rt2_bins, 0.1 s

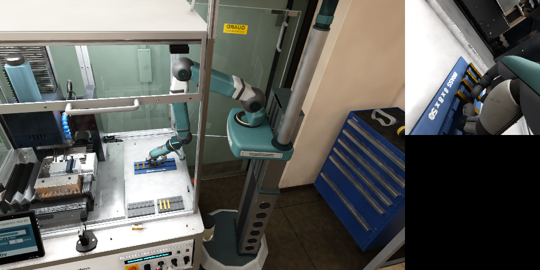R 512 31 978, 23 -12 -97, 95 22 20, 6, tips 18 32 106, 18 62 108, 6 43 74. Base. Camera 323 1013 1958, -4 -79 -62, -100 0 7

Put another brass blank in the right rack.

0 128 128 127 128 128 128 250 128 128 128 128 126 128 128 128 128 128 128 128
